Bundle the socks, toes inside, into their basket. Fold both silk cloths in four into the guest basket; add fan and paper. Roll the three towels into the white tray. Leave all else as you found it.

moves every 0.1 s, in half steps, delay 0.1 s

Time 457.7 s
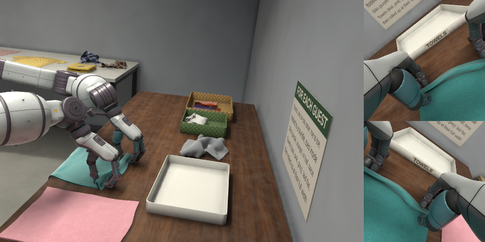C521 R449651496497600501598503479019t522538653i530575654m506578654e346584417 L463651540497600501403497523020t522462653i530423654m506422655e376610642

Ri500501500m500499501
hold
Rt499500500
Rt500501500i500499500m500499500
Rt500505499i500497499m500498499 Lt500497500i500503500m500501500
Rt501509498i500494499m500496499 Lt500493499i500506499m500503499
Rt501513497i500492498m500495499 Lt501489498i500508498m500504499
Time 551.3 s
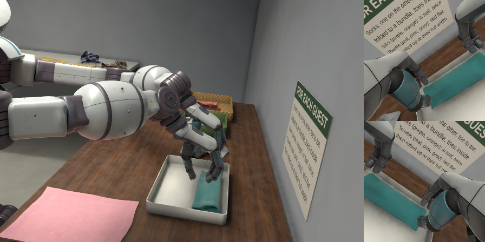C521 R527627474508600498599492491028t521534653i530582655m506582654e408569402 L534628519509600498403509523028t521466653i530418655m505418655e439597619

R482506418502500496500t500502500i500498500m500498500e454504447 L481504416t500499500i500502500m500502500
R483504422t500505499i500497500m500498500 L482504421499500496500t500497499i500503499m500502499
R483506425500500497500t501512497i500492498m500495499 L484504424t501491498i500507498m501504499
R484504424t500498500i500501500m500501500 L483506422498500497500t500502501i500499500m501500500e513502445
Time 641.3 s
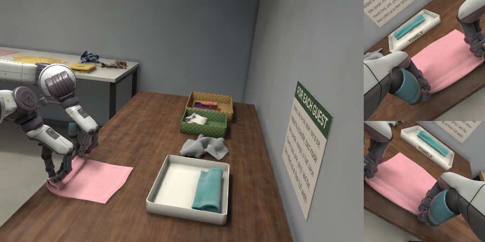C521 R414644487492600503599508490000t522544654i530565655m506562654e339570386 L422644532491600499403491524000t521456654i530438655m506439653e353603642

R516492498507500515500 L514492499502500516500
R519490495507500520500 L520490497500502520500
R522486496507500520500 L522486496500502520500
R518490497506498521500 L519490498500500520500
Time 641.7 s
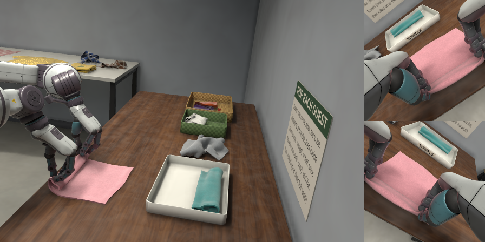C521 R417642487482598507598519491000t522544654i530565655m506562654e341571387 L424643531481598500405481524000t521456654i530438655m506439653e357603638

R518492497505498519500 L519490498500500520500
R519496495506500518500 L520496497500502520500
R519502495506500518500 L520502497499502518500
R519506495506500518500 L520504497499500518500
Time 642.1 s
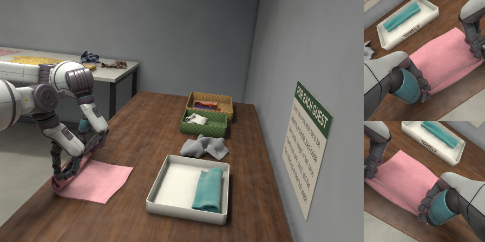C521 R420640486469594511594532493000t522544654i530564655m506562654e343572390 L427641531467594500409468525000t521456654i530438655m506439653e361602632

R520506497507498515500e512506516 L519504498501500517500
R520504497507498515500 L518504497501502517500
R519504495507498515500 L519506495501502517500
R515508496504500515500 L518508497499502516500
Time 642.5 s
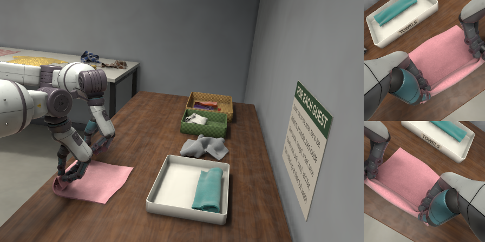C521 R423641486459590514591542495000t522544654i530564655m506562654e345573392 L430642531457590500413458525000t521456654i530438655m506439653e364602628

R513512497504500512500 L516510498500500513500
R513514500504500512500 L512512499500500510500
R513514497503498510500 L512514499500502510500
R513514497503498510500 L513514497501502512500
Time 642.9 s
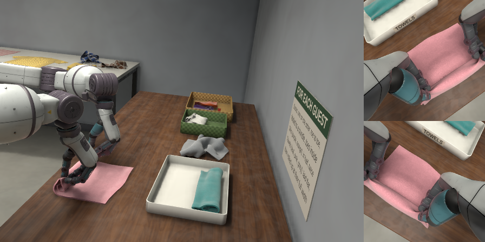C521 R426643485451585517586550497000t522544654i530564655m506562654e347576396 L433643530448585500418449526000t521456655i530438655m506439653e367603623

R513512497503500510500 L513514497501502512500
R509508498502500506500
hold
hold
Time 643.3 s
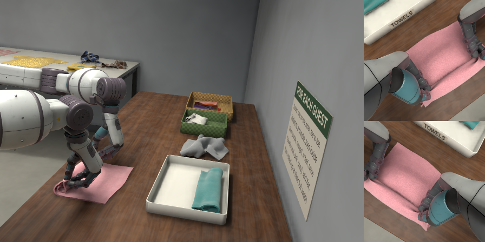C521 R428645485445581518583556499000t522544654i530564655m506562654e350579399 L435646530442581502422443527000t521456655i530438655m506439653e369603618

hold
hold
R500502500
L503502500
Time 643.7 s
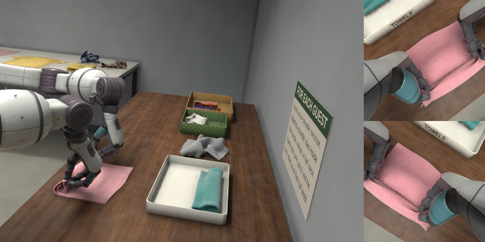C521 R428645485445582518583556499000t522544654i530564655m506562654e349579399 L435646530442581502422444527000t521456655i530438655m506439653e369603618

L503502500
hold
hold
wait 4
R504504499501500502500 L504502499
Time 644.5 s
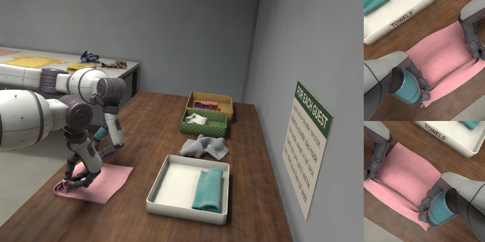C521 R428645485445582518583556499000t522544654i530564655m506562654e349579399 L436646530442581502422444527000t521456655i530438655m506439653e369603618

R510506497 L510506497
R513508497500500503500 L513508497500500503500
R513506497 L513508497e507494490
R512506499e510498513 L512506499
